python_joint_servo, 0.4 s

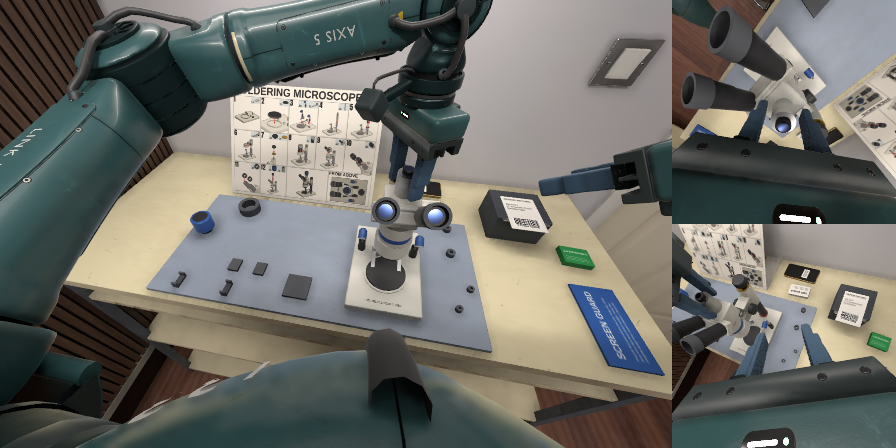R joints 109 81 -83 135 -90 65 -152, 413 -226 1156, 61 36 -71, 51 -86 0, 48. L joints 102 7 -82 82 -79 100 18, 440 -36 1111, 0 0 -100, 86 51 0, 45. Torso joints 418. Base. Head 10 46. Camera 109 14 1347, 68 12 -72, 17 -99 0
right.servo_j([1.894, 1.414, -1.456, 2.353, -1.566, 1.129, -2.660])
right.gripper.move(0.048)
left.servo_j([1.780, 0.121, -1.437, 1.427, -1.386, 1.750, 0.307])
left.gripper.move(0.045)
torso.move(0.418)
base.move(0.000, 0.000, 0.000)
head.move(0.173, 0.802)

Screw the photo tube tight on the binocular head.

left.servo_j([1.780, 0.117, -1.437, 1.424, -1.386, 1.750, 0.305])
left.gripper.move(0.038)
head.move(0.171, 0.801)
